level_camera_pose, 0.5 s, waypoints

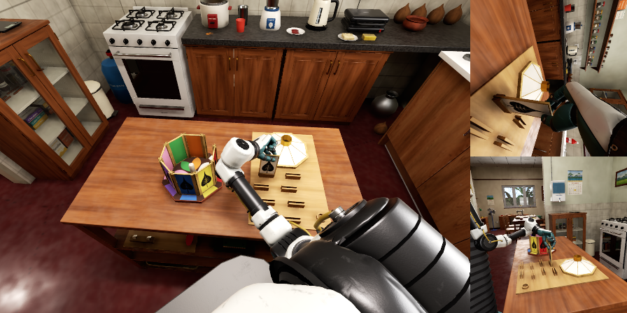R 139 606 504, 70 71 -1, 8 -6 99, 2, tips 15 35 125, 24 52 126, 6 53 126, -10 40 66, -21 39 59. Base. Head -35 50. Camera 1542, 0 77 64, 100 0 0
R535651376570571499508494599002t500500500i500500500m500500500r500500500l500500500 B500500500 E500500

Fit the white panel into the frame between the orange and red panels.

R535645376570571499508494599000t502517493i497492496m499491495r500500495l501501496
